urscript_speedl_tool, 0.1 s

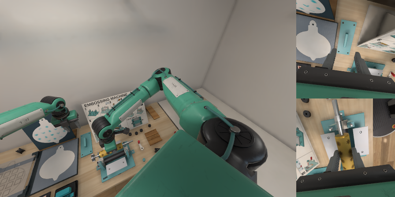R -189 594 254, 1 100 1, 42 0 -91, 31. L -453 560 361, 0 100 1, 89 0 45, 47. Base. Camera 751, 0 66 75, 100 0 0

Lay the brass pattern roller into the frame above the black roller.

speedl(in_tool([-0.003, 0.001, 0.056, 0.00, 0.00, 0.00]), a=5) # right
rq_move(252) # right
speedl(in_tool([0.000, 0.000, 0.000, 0.00, 0.00, 0.00]), a=5) # left
rq_move(147) # left
set_base([0.000, 0.000, 0.00])
